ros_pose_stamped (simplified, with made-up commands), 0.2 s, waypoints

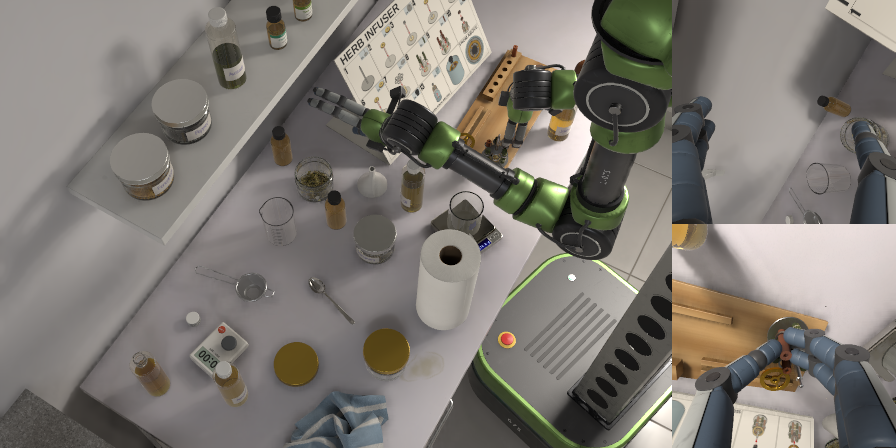R 366 -1 85, -1 10 -99, -62 78 9, 3, tips 0 -10 145, 12 8 146, -12 12 146. L 550 335 305, 92 14 -36, -27 -43 -86, 126, tips 0 75 145, 12 -74 147, -12 -74 147. Base. Camera -200 951 1588, 39 -30 -87, -68 -74 -5
right_pose: {position: {x: 0.3660, y: -0.0011, z: 0.0850}, orientation: {x: -0.327, y: 0.944, z: 0.050, w: 0.011}}
right_gripper: {position: 0.0034}
right_thumb: {thumb_x: 0.0000, thumb_y: -0.0104, thumb_z: 0.1451}
right_index: {index_x: 0.0115, index_y: 0.0085, index_z: 0.1459}
right_middle: {middle_x: -0.0115, middle_y: 0.0116, middle_z: 0.1462}
left_pose: {position: {x: 0.5497, y: 0.3346, z: 0.3048}, orientation: {x: -0.719, y: 0.402, z: -0.448, w: 0.348}}
left_gripper: {position: 0.1261}
left_thumb: {thumb_x: 0.0000, thumb_y: 0.0752, thumb_z: 0.1454}
left_index: {index_x: 0.0115, index_y: -0.0741, index_z: 0.1465}
left_middle: {middle_x: -0.0115, middle_y: -0.0741, middle_z: 0.1465}
base: {forward: 0.0000, left: 0.0000, turn_left: 0.000}

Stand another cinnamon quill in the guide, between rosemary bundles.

right_pose: {position: {x: 0.3660, y: -0.0015, z: 0.0767}, orientation: {x: -0.326, y: 0.944, z: 0.043, w: 0.009}}
right_gripper: {position: 0.0009}
right_thumb: {thumb_x: 0.0000, thumb_y: -0.0093, thumb_z: 0.1445}
right_index: {index_x: 0.0115, index_y: 0.0082, index_z: 0.1458}
right_middle: {middle_x: -0.0115, middle_y: 0.0092, middle_z: 0.1454}
left_pose: {position: {x: 0.5497, y: 0.3343, z: 0.3049}, orientation: {x: -0.720, y: 0.401, z: -0.446, w: 0.348}}
base: {forward: 0.0005, left: -0.0006, turn_left: 0.000}
